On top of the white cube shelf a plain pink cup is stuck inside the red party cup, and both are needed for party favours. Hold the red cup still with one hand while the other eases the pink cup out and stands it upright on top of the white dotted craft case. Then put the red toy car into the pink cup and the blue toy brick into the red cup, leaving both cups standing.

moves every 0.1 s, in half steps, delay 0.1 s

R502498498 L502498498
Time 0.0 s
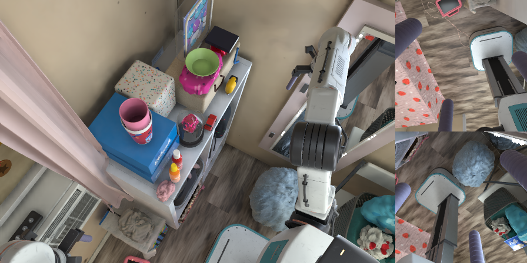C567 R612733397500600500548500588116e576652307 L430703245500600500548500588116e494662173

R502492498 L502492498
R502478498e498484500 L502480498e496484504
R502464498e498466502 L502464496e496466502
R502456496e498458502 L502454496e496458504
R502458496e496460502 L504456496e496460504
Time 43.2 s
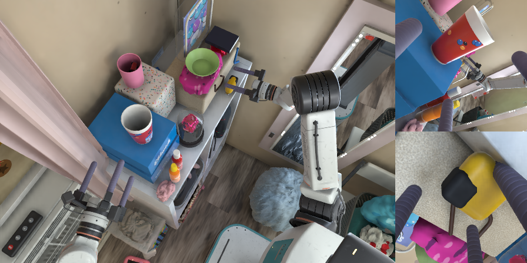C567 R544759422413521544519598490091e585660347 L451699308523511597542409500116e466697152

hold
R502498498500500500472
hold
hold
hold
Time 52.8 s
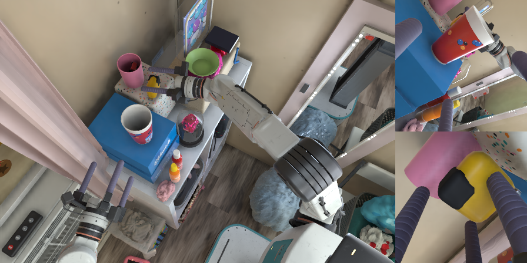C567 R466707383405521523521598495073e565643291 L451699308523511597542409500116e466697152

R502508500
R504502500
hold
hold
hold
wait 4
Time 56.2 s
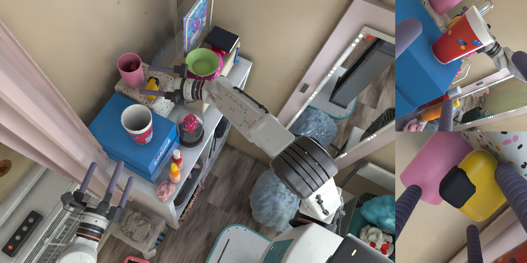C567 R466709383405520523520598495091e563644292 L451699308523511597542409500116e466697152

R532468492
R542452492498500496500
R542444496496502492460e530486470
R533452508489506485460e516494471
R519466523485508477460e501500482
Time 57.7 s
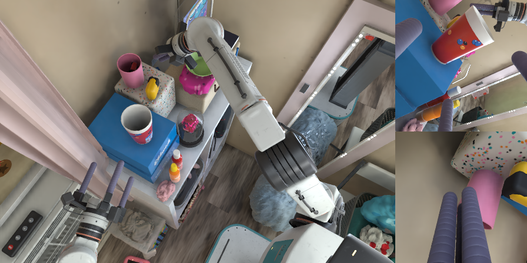C567 R475699405445579528563561453009e555650299 L451699308523511597542409500116e466697152

R504530534488518471500
R504530532490516470500
R504536530493516474500
R501542524493516476500
R501544522493514478500
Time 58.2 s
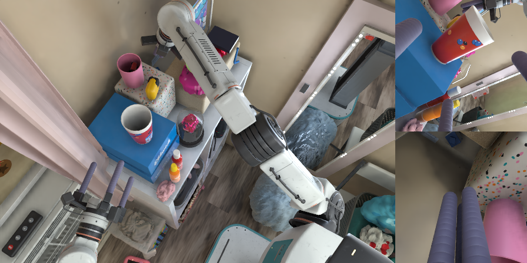C567 R474709415474593526568536437009e545664317 L451699308523511597542409500116e466697152

R497554520495510484500
R495564518498506492500
R493564514
R495558510
R496550506500502502500
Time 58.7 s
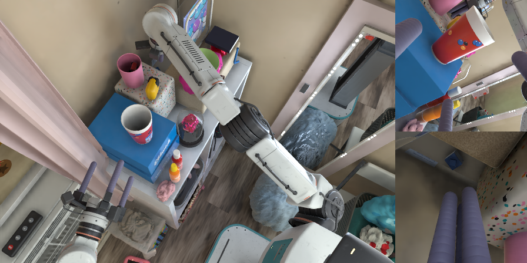C567 R472725421488597523567525430009e541677329 L451699308523511597542409500116e466697152

R498544504500504502500e484528505
R500532504500502502500e486524505
R500520502
R502508500500500502500
hold
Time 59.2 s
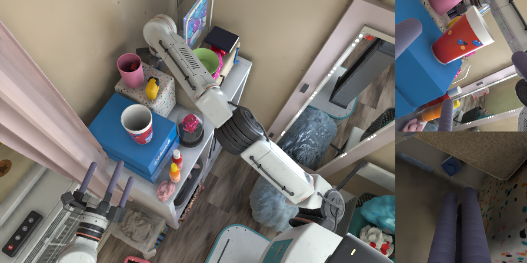C567 R471736423488597523565525428009e538681328 L451699308523511597542409500116e466697152

hold
hold
hold
R504500498
R506500498
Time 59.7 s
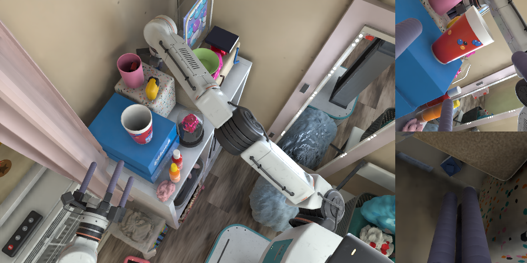C567 R471736423487596523565526428009e538681328 L451699308523511597542409500116e466697152

hold
hold
hold
hold
R504518498496508500500
R506536500494516498500
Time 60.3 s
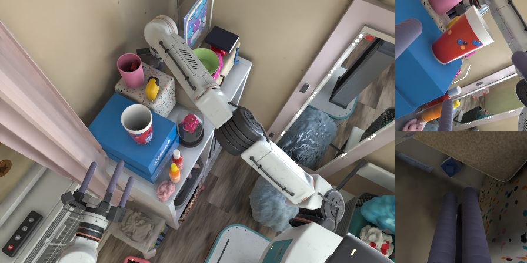C567 R471736423487597523564526428009e538681328 L451699308523511597542409500116e466697152

R508544502494518498500
R508540500494518498500
R512528495494512498500
R516518491498506500500
R515508489
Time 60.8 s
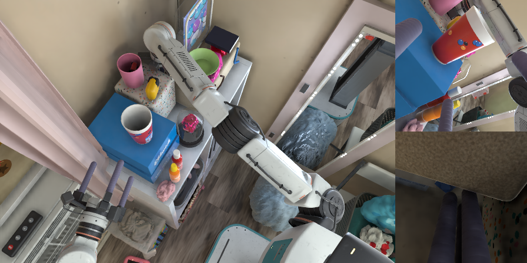C567 R473747423492598518553520418009e537686331 L451699308523511597542409500116e466697152

R515502489500500500500
R516500493
R512500497
hold
R508500498
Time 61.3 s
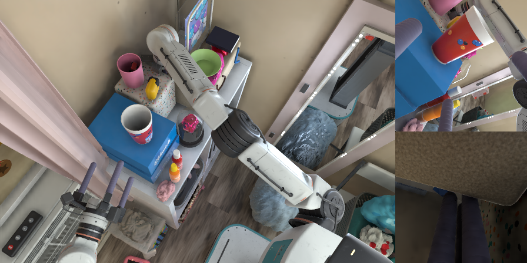C567 R475748421492598519553520418009e536683327 L451699308523510597542409500116e466697152

hold
hold
R520500493
R533500486
R537498484
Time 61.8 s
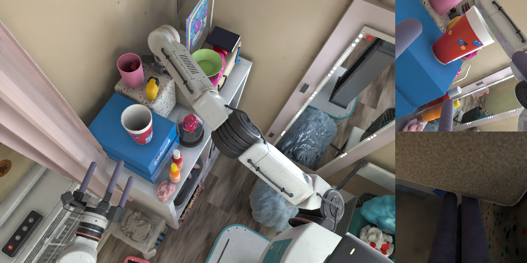C567 R477748420492598519553520418009e536682326 L451699308524511597542409500116e466697152

R535498486e497490480
R533498486e497492480
R531498484e499488482
R531498484e499490484
R533498484
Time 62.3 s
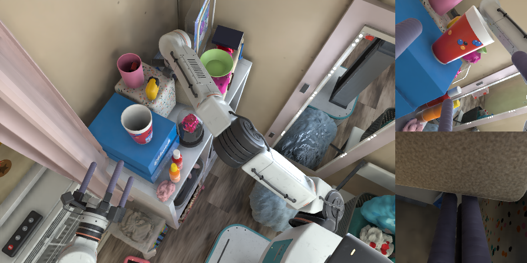C567 R486748417492598519553520418009e536675318 L451699308524511597542409500116e466697152

R533498486
R533498486
R527498488
R524498491
R518498493
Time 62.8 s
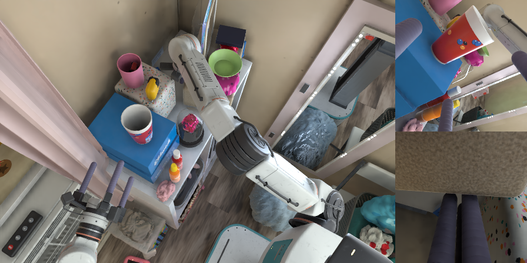C567 R493748413492598519553520418009e537671312 L451699308524510597542409500116e466697152

R514498495
hold
hold
hold
R486492505
R467486512502500498500
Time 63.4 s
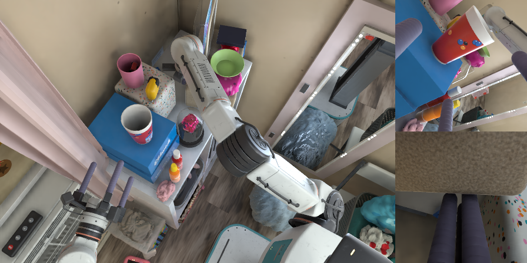C567 R494748412492598519553520418009e538669310 L451699308524511597542409500116e466697152

R455482525504500498500
R452480535504498498500
R454480543506496498500
R459482546506496500500
R463488550506494504500
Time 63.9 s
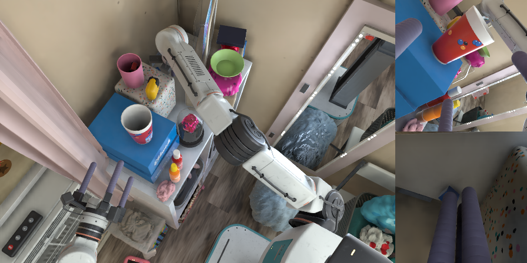C567 R483743420494597522555521419009e537677321 L451699308523511597542409500116e466697152

R467494556506490508540
R475506557507486512540
R481518557509486516540
R485528545509486516529
R486532531509484516500e495524514
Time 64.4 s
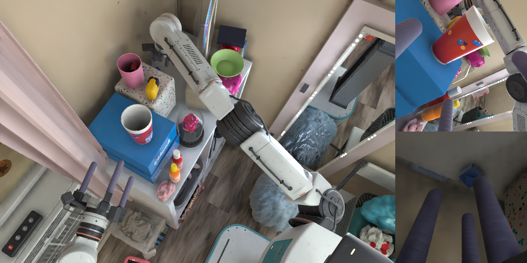C567 R473744436485595526560530426050e540689338 L451699308523511597542409500116e466697152

R483536519509484514500
R485536513509486512500
R488530509507490510500
R492520506504494506500
R498508502502496504500
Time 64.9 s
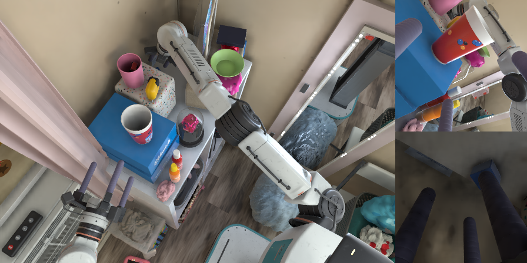C567 R469754442471591530566541437060e539691339 L451699308523511597542409500116e466697152

R502500498
hold
hold
hold
hold
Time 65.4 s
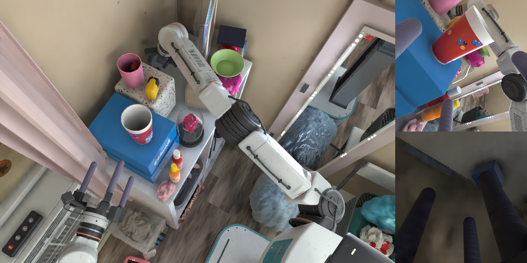C567 R468755443469590530566543438060e539692339 L451699308523511597542409500116e466697152

R494514494496500502500
R485526489490498507500
R481532489490496509500
R483530491492498508500
R489530489494498506500
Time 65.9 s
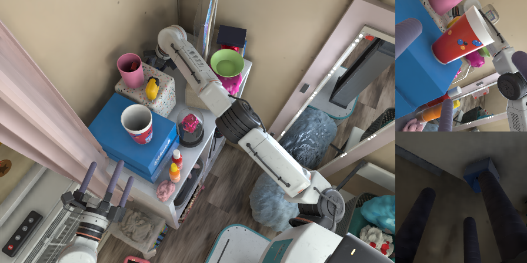C567 R464761441465591524565542437060e540695342 L451699308523511597542409500116e466697152

R495526490
R498524492498500502500
R500520494
R504514498500500500500
R504508498
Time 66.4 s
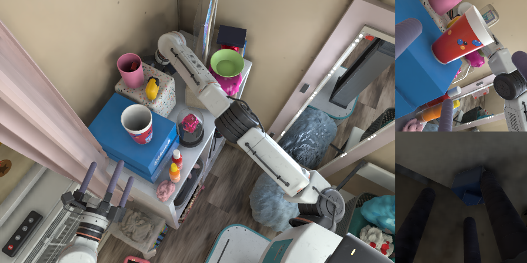C567 R462768440463590522565542436060e540699344 L451699308523511597542409500116e466697152

hold
hold
R504496496500500500460
R504498496500500500460
R504498496500500500460
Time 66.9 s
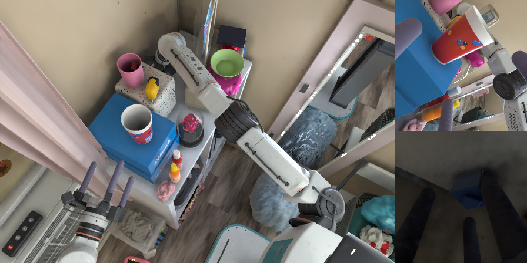C567 R462769440463590522565542436060e540700344 L451699308523511597542409500116e466697152

R504498496500500500460
R504498498500500500460
R504498498500500500460
R504498496500500500460
hold
hold
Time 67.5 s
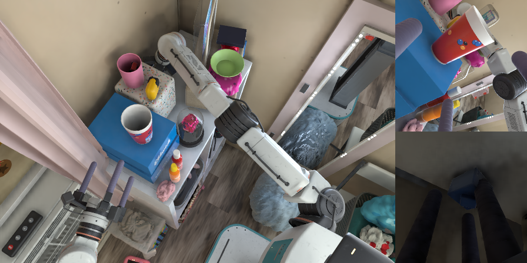C567 R462769440464591521565541436045e540700344 L451699308523511597542409500116e466697152

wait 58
R504494498
R508482498502500498500
R516470499502502494500
R528462500503504488500
R540458504507504482500
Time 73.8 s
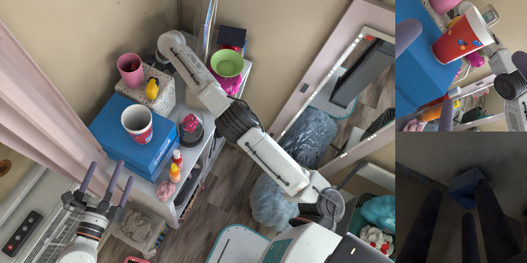C567 R463766441466591522565540436044e540698344 L451699308523511597542409500116e466697152

R544456506509506479500
R544452508509506479500
R539442510511506481500
R533432508513506483500
R522424499511504487500
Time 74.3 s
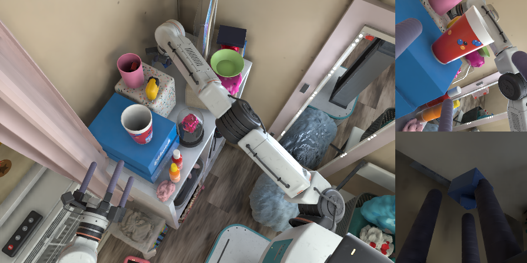C567 R474753444483594531568534435044e540694341 L451699308523511597542409500116e466697152

R513418489510502493500
R505414478508500498500e497480486
R500412468e501484486
R496410460504498500500
R495410454502498502500
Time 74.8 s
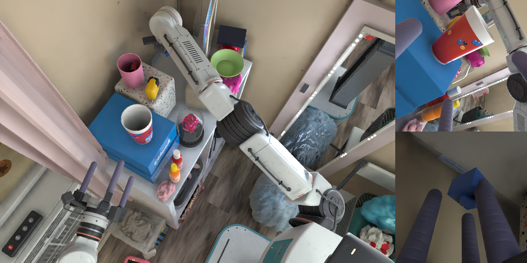C567 R476731441489591539570535437044e540686336 L451699308524511597542409500116e466697152

R497412440498498506500
R496414426494498508500
R497418414492500508500
R499426408492500506500
R496432402490498507500
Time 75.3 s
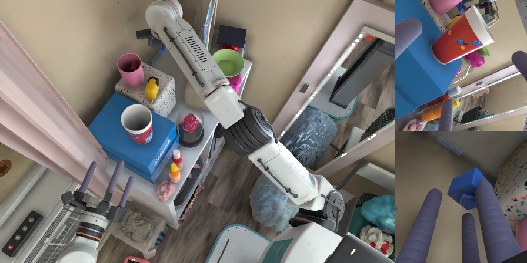C567 R474707424484591537568538437044e542671322 L451699308524511597542409500116e466697152

R496438398490498509500e507462442
R496444398490498509500
R494448396490498507500
R494450392490498509500
R492456392490498509500e529464446
